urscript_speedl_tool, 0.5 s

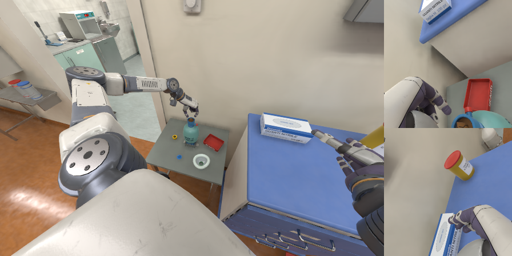R 357 256 196, -5 19 98, 94 33 -1, 96, tips 15 -12 123, 21 106 124, 4 106 125, -13 107 122, -28 104 102. L -4 521 577, 0 100 5, -100 0 -4, 18, tips 15 -24 124, 15 -71 125, 6 -43 74, -10 -40 66, -21 -39 59. Base. Head 46 48. Camera 1530, 0 74 67, 100 0 0

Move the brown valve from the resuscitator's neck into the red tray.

speedl(in_tool([0.000, 0.000, 0.000, 0.00, 0.00, 0.00]), a=5) # right
rq_move(0) # right
set_thumb([0.000, 0.000, 0.000]) # right
set_index([0.000, 0.000, 0.000]) # right
set_middle([0.000, 0.000, 0.000]) # right
set_ring([0.000, 0.000, 0.000]) # right
set_little([0.000, 0.000, 0.000]) # right
speedl(in_tool([0.002, -0.001, 0.042, 0.01, 0.00, 0.01]), a=5) # left
rq_move(236) # left
set_thumb([0.000, -0.011, 0.000]) # left
set_index([0.001, 0.014, 0.000]) # left
set_middle([0.000, 0.000, 0.000]) # left
set_ring([0.000, 0.000, 0.000]) # left
set_little([0.000, 0.000, 0.000]) # left
set_base([0.000, 0.000, 0.000])
set_head([0.00, 0.00])
